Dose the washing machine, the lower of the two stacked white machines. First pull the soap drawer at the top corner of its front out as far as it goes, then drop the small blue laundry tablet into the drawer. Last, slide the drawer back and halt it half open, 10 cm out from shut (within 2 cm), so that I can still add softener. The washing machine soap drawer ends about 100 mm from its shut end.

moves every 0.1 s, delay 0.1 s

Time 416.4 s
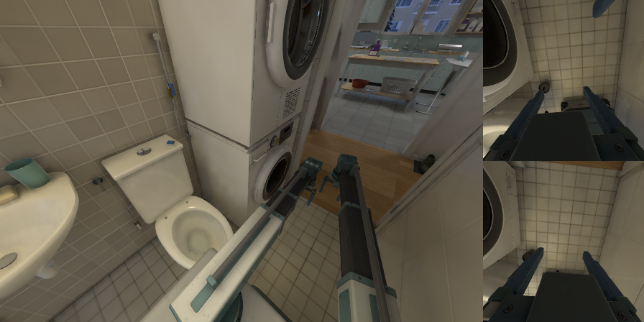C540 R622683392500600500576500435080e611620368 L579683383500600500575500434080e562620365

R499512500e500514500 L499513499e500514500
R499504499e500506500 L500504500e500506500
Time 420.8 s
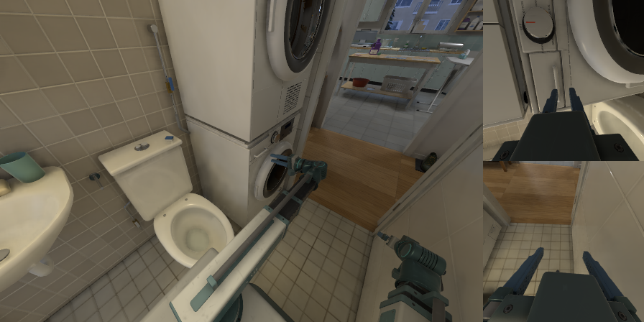C540 R649665320549571550571500430080e600620271 L539635419430524568518597485022e565620359

L476497519
L481498514
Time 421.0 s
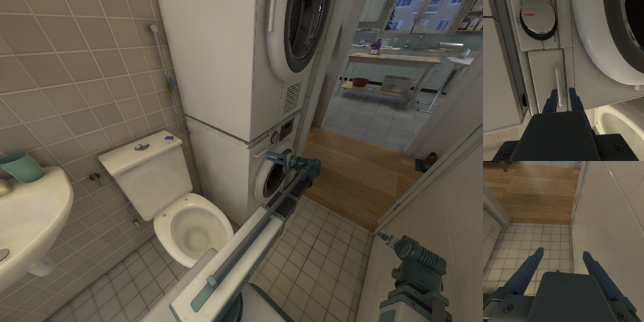C540 R649665320549571550571500430080e600620271 L533635423430523567518597485022e560620363

L487498509
L491498506
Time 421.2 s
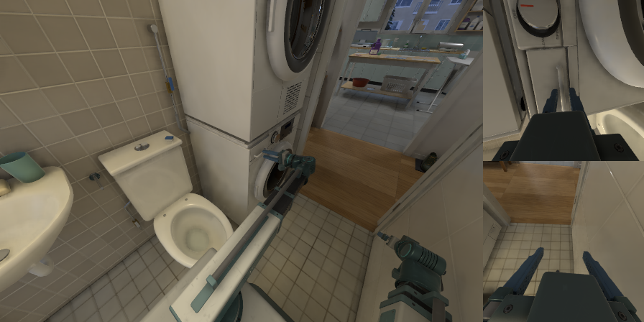C540 R649665320549571550571500430080e600620271 L529635427429523567518597485022e557620366

L495499503
hold
